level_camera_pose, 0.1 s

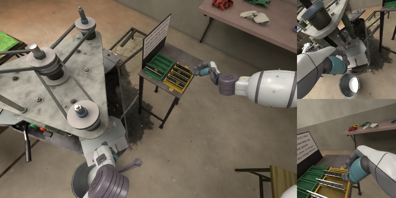R 350 649 562, -55 73 42, 56 -6 83, 14, tips 21 41 154, 30 75 155, 6 75 154. L -113 680 41, 9 99 -10, 66 -13 -74, 0, tips 45 -96 117, 40 -137 149, 7 -50 80. Base. Camera 1461, 7 88 47, 100 -8 0
R588662390445573542556494583014t500500500i500500500m500500500 L472670260509599490566487426000t500500500i500500500m500500500 B500500500

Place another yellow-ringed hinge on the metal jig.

R585666393446573542556493583013 Lt500501500
